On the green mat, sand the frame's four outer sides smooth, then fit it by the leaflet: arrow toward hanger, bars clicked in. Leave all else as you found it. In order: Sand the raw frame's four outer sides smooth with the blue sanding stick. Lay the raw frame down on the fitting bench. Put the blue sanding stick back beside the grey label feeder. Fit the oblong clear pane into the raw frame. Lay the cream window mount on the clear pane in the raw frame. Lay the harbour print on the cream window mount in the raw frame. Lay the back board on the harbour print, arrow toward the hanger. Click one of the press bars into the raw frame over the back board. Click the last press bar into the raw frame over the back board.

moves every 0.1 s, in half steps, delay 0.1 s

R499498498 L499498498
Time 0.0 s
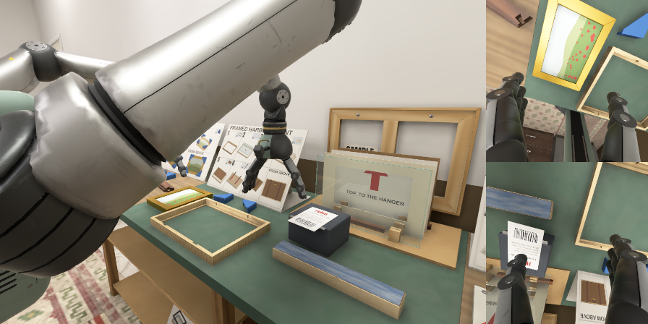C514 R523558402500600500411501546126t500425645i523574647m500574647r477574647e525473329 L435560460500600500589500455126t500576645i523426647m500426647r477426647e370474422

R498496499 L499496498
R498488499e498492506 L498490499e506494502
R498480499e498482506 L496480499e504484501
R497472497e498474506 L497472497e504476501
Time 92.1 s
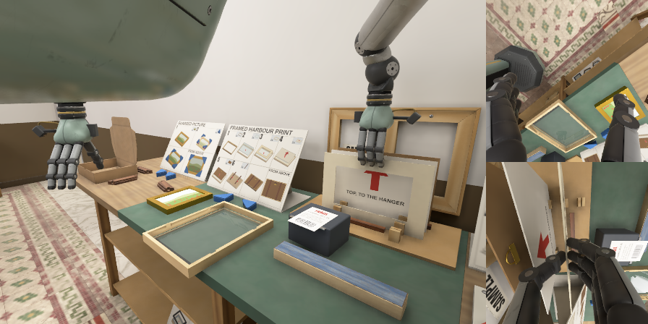C514 R593543415501600500432500427000t500490646i523508647m500507648r477507648e575448345 L397547406499600501498498600126t500584640i523418642m500417642r477418642e345451361

Rt500519490i500492496m500489495r500490495
Rt500529482i500486493m500484492r500485492
Rt500531479i500485492m500482491r500483491
Ri500484492
Rm500482491r500483491
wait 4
R501496496
hold
hold
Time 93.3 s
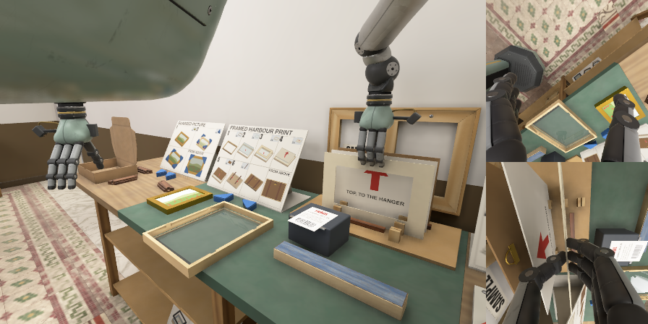C514 R593543415501600499432500427000t500493644i523506646m500506647r477506646e575449345 L397547406499600501498499600126t500584640i523418642m500417642r477418642e345451361

hold
R499478498
R499456498
R499438496
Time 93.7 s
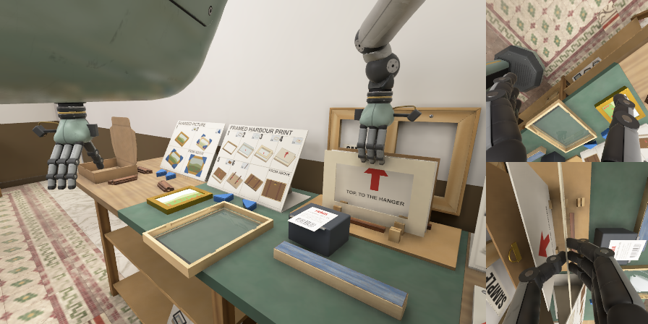C514 R593539415501600500432500427000t500493644i523506646m500506647r477506646e575448345 L397547406499600501498499600126t500584640i523418642m500417642r477418642e345451361

R495428494500502500500
R483420495499510502500
R466416494498516506500
R454408495499520510500e481452501
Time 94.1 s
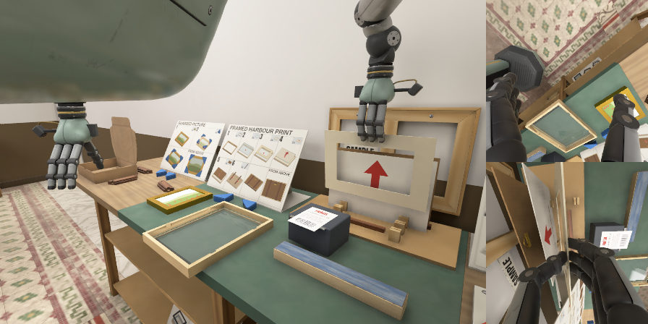C514 R591524415500600500428499430000t500493644i523507646m500506647r477506646e575439343 L397547406499600501498498600126t500584640i523418642m500417642r477418642e345451361

R445402494498524514500e473440498
R444400492496526513500e465434498
R444398492496526513500e464436496
R444400492498526514500e466440494
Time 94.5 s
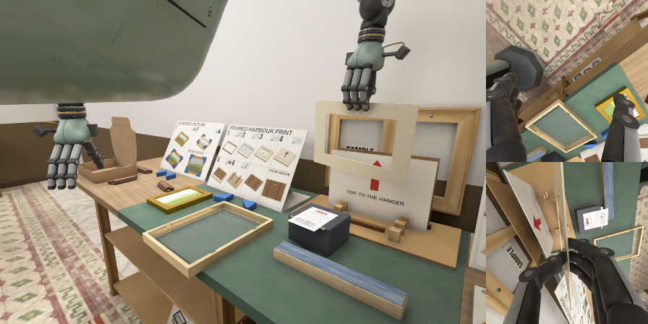C514 R579502414490600499417491445000t500493644i523507646m500506647r477506646e572425341 L397547406499600501498499600126t500584640i523418642m500417642r477418642e345451361

R440406491498528514500e468440487
R426422489497530516500t500529481e478450483
R412444489495534517500e496470478
R401484490497536518500e524498482
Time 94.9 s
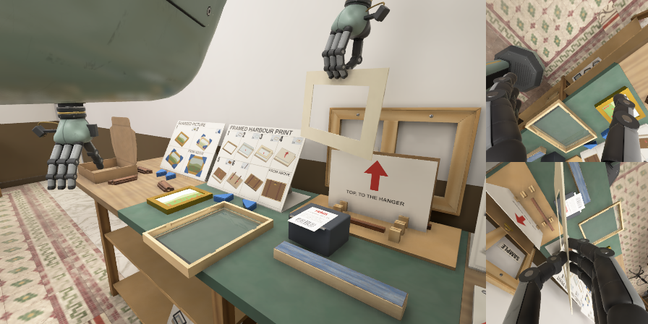C514 R563484413479598501408481465000t500493644i523507646m500506647r477506646e567412336 L397547406499600501498499600126t500584640i523418642m500417642r477418642e345451361

R399524489497534518500e546530486
R405552491497532516500e552554494
R411566491497530516500e546560501
R413572491500526515500
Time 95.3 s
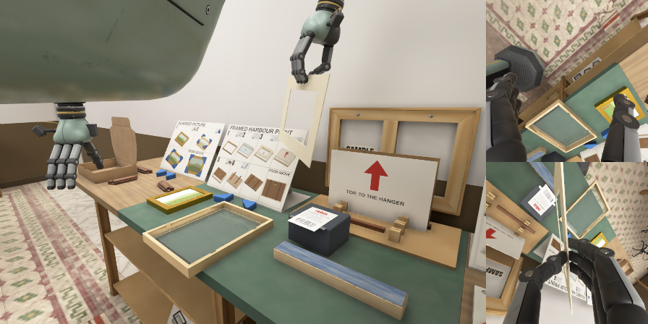C514 R542490412469595505405470489000t500493644i523507646m500506647r477506646e576416333 L397547406499600501498498600126t500584640i523418642m500417642r477418642e345451361

R413574491500526515500
R413574491498528514500
R414574489498528514500
R414574489500526515500
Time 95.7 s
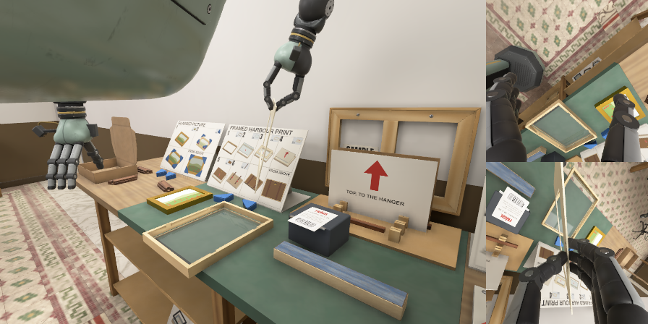C514 R522506411462592511408461508000t500493644i523507646m500506647r477506646e582429334 L397547406499600501498499600126t500584640i523418642m500417642r477418642e345451361

R413572491500526515500
R413572491498526514500
R415574490498526514500
R424566490499524512500
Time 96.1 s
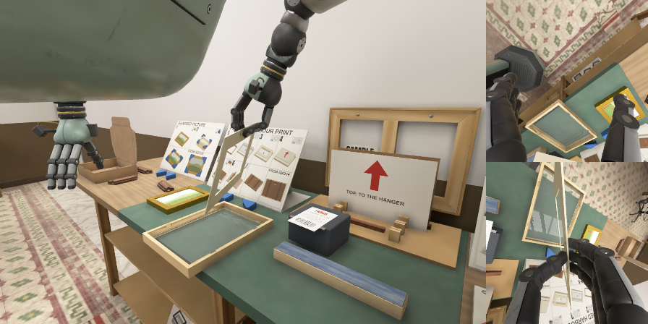C514 R503522409456588518416453526000t500493644i523507646m500506647r477506646e582443338 L397547406499600501498498600126t500584640i523418642m500417642r477418642e345451361

R434554491499520510500
R454540493500514508500
R471526493501508504500
R487510496501504502500e493506508
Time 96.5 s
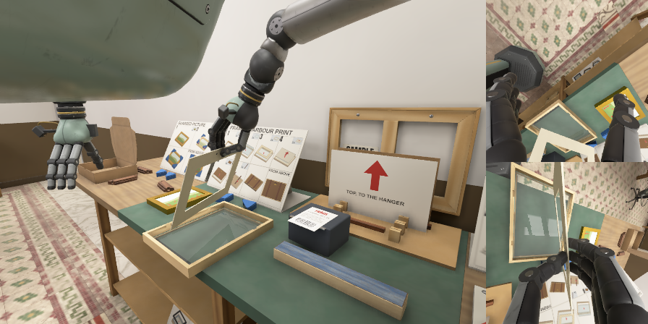C514 R490534409453585523424448538000t500493644i523507646m500506647r477506646e578454343 L397547406499600501498499600126t500584640i523418642m500417642r477418642e345451361

hold
R503498497
Rt500528482i500483491m500481490
hold
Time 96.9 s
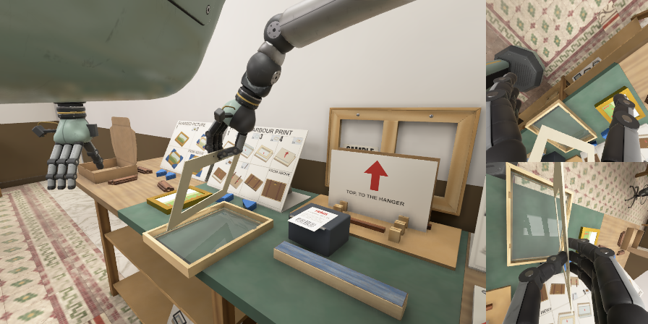C514 R489534409453585524424447538000t500493644i523507646m500506647r477506646e578455343 L397547406499600501498499600126t500584640i523418642m500417642r477418642e345451361

hold
hold
R502498499
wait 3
R501518496
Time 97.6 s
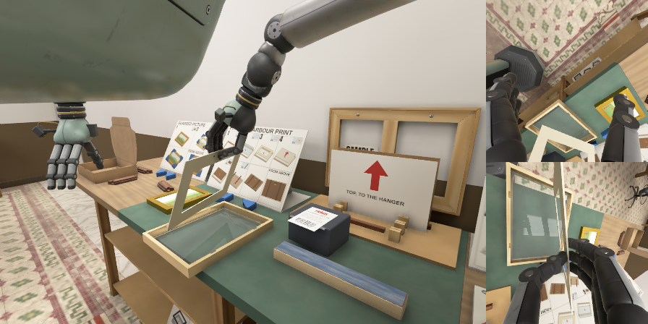C514 R489534409453585524424447538000t500493644i523507646m500506647r477506646e578455343 L397547406499600501498499600126t500584640i523418642m500417642r477418642e345451361

R499538498501500502500
R497546497503502505500
R494544498503504505500
R490530497504510507500
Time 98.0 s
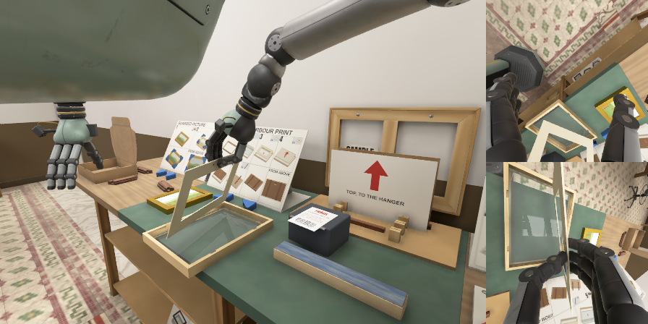C514 R488541409451584525425445538000t500493644i523507646m500506647r477506646e578460343 L397547406499600501498499600126t500584640i523418642m500417642r477418642e345451361

R485516496507516510500
R483508495509520511500
R483508495509522511500
R482510497509522513500e505526491
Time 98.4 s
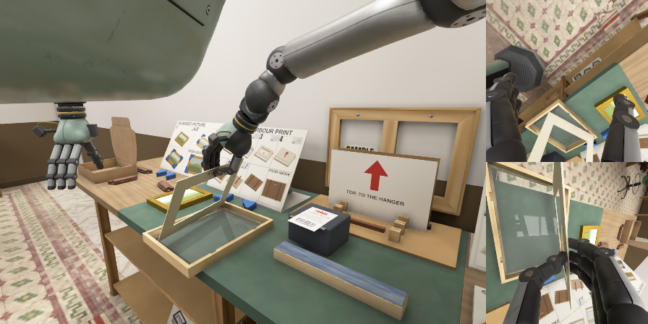C514 R485547409449579534433439543000t500493644i523507646m500506647r477506646e579467341 L397547406499600501498499600126t500584640i523418642m500417642r477418642e345451361

R483510495509520513500e503528490
R493512490507516510500
R508520479508512509500
R524526469507506506500
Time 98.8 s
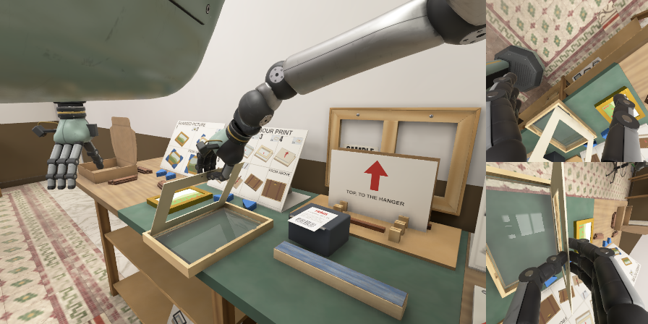C514 R481549408449573546445431548000t500493644i523507646m500506647r477506646e581473338 L397547406499600501498499600126t500584640i523418642m500417642r477418642e345451361

R536532463505502506500
R538540463
R533546466
R527550471
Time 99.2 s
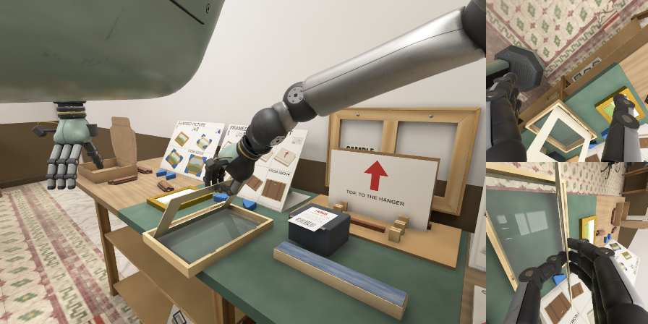C514 R488557402448569550449428547000t500493644i523506646m500506647r477506646e587479330 L397547406499600502498498600126t500584640i523418642m500417642r477418642e345451361

R526554474e508520479
R523554478e502520486
R521556479e500524487
R515554484e496526491
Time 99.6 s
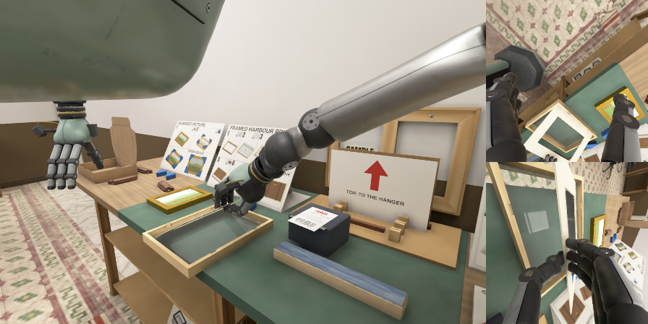C514 R493568396447569550450428547000t500492645i523506646m500506646r477506646e589484324 L397547406499600501498499600126t500584640i523418642m500417642r477418642e345451361

R512548487i500485493m500482491e493522496
R509540490
R507532492499500498500t500525486i500489495m500487494r500487494
R504520493494500492500t500509496i500496498m500495498r500496498
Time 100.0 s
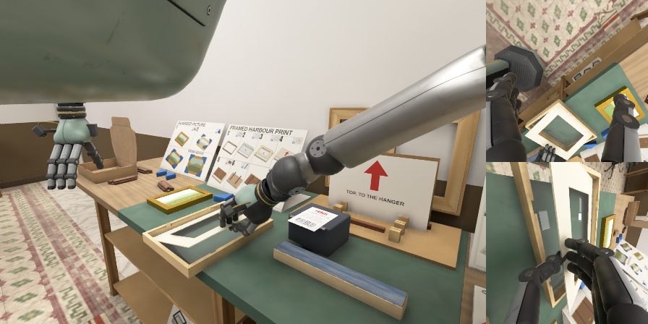C514 R496579394447568550450427547000t500490646i523505646m500506646r477506646e589489322 L397547406499600502498498600126t500584640i523418642m500417642r477418642e345451361

R502508494487502488500t500501499i500501500m500501500r500501500
R498500499480500482500t500501499
R495498503476500476500i500501500r500501500
R494496505476500474500t500503498i500501500m500501500r500501500
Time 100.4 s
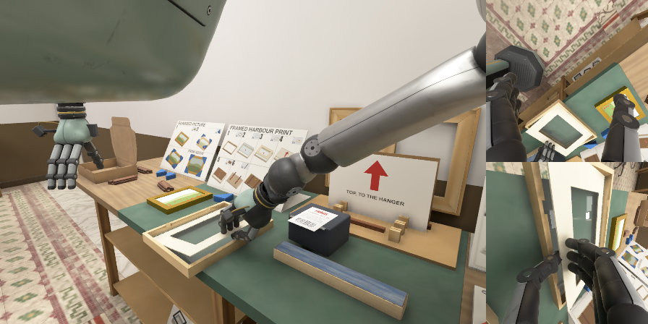C514 R496582393452576545445435552004t500486647i523507646m500507646r477507646e587488325 L397547406499600501498498600126t500584640i523418642m500417642r477418642e345451361

R495496503476500476500t500502498i500503500m500503500r500503500
R498498501478500477500t500499497i500507500m500507500r500507500e449472560
R498500501479500479500t500497496i500512500m500511500r500511500
R498500499480500482500t500496496i500514500m500512500r500512500
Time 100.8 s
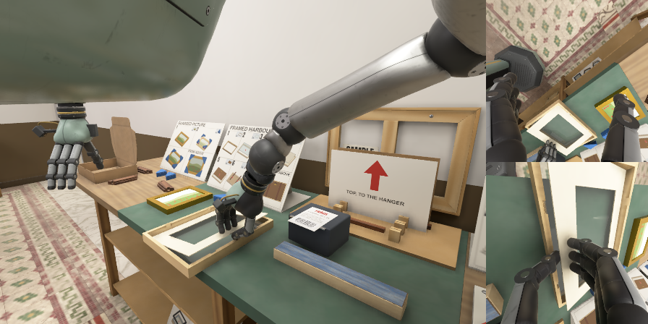C514 R496582394467589531435455561011t500483647i523511646m500511646r477511646e578483337 L397547406499600501498499600126t500584640i523418642m500417642r477418642e345451361

R501498498482500482500t500496498i500507501r500506501
R504498495486500485500t500498500i500501501m500502500r500501501
R507498492489500488500t500499501m500498500
Rt500500501i500498500
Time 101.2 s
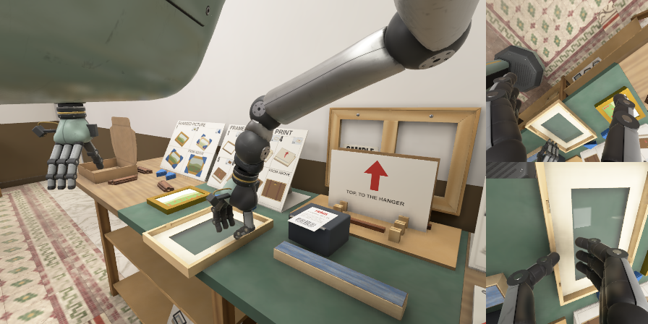C514 R496582393479596519431472566025t500479644i523521647m500522646r477521647e569480345 L397547406499600501498499600126t500584640i523418642m500417642r477418642e345451361

hold
R501498496
hold
hold
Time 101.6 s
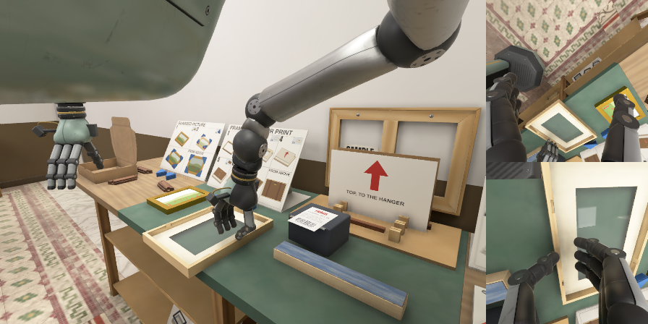C514 R497582393482597517430475567023t500479645i523520647m500519646r477520647e567479346 L397547406499600501498498600126t500584640i523418642m500417642r477418642e345451361

hold
R505478497500498500500
R511456497500496500500
R529440502501490498500
R550434508500482494500e523444498
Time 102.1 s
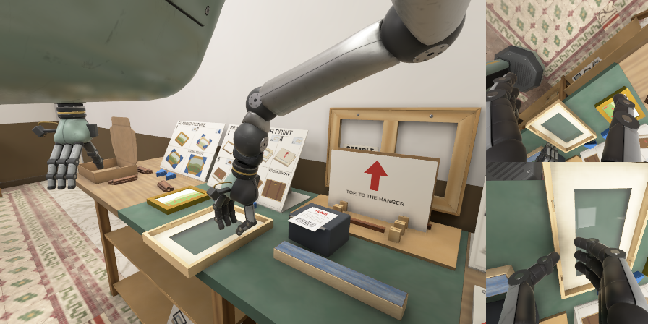C514 R498577393481597517429475566023t500479645i523520647m500519646r477520647e569476346 L397547406499600501498499600126t500584640i523418642m500417642r477418642e345451361

R576438518499468489500
R600448527500458485500t500501500i500499500m500499500r500499499
R612454531500454485500t500502500i500498500r500497499
R612456531500452485500t500500501i500499500r500499500
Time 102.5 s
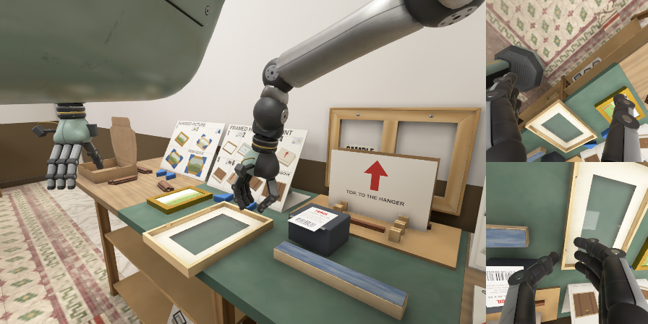C514 R513564397486598513414481548022t500479645i523519647m500519646r477519647e576464344 L397547406499600501498499600126t500584640i523418642m500417642r477418642e345451361

R613454533500452485500e515448492
R612454531500452485500e510448493
R611454533503452484500e504452495
R612454531503452484500t500501500
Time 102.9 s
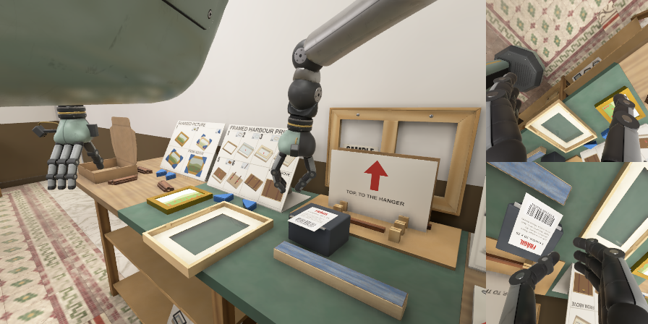C514 R538554404492599509402491515022t500479645i523518647m500518646r477518647e581453341 L397547406499600501498499600126t500584640i523418642m500417642r477418642e345451361

R612456531501452484500
R612454531501452484500
R612454531501450484500
R612454531501450484500
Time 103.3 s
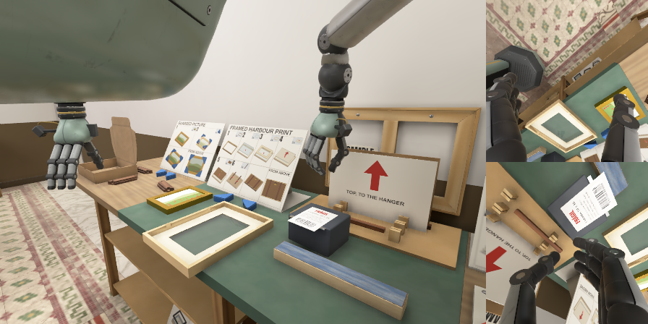C514 R562545411500600508402502479021t500480645i523518647m500518646r477518647e581444339 L397547406499600501498499600126t500584640i523418642m500417642r477418642e345451361

R612456531501452484500e484490512
R610460530500454485500e486508513
R599472525502458486500e485514516
R583484522501464488500e482520518
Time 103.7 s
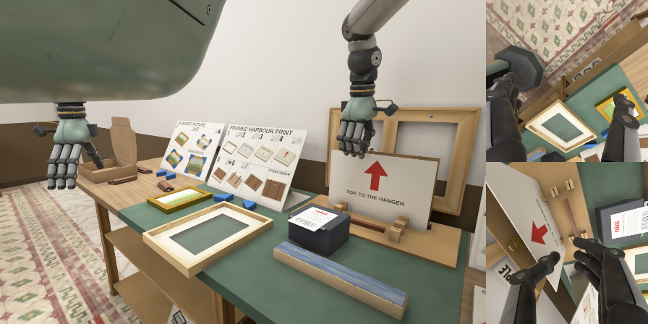C514 R587535419508599509417512445021t500480645i523518647m500518646r477518647e579441340 L397547406499600502498498600126t500584640i523418642m500417642r477418642e345451361

R562492516501474490500e480518519
R540496507500482494500e483514516
R518496501
R505498497501498498500
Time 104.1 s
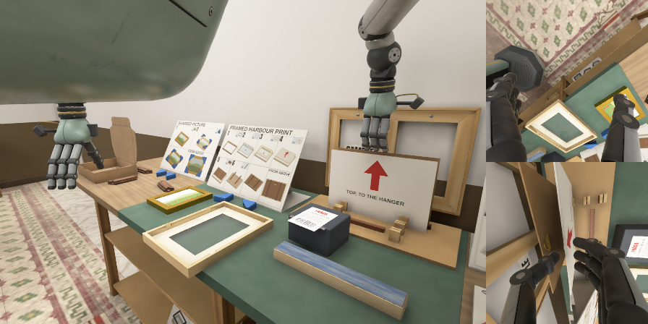C514 R601533423512599512431517429021t500480645i523518647m500518646r477518647e577444343 L397547406499600501498498600126t500584640i523418642m500417642r477418642e345451361

hold
hold
hold
hold
R497500495
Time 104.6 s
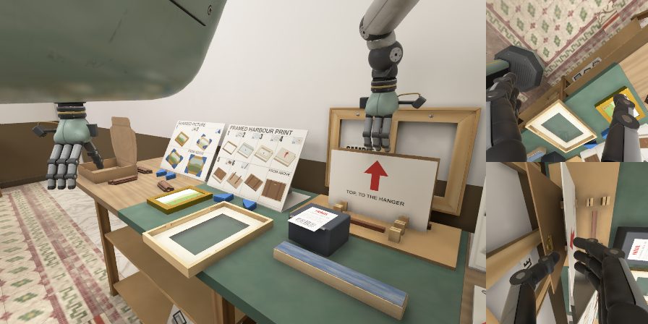C514 R602533423513598512432517429021t500480645i523518647m500518646r477518647e576444343 L397547406499600501498498600126t500584640i523418642m500417642r477418642e345451361

hold
hold
hold
R502512499499500502500
R504528499t500502500i500498500m500499501r500498500e489536516
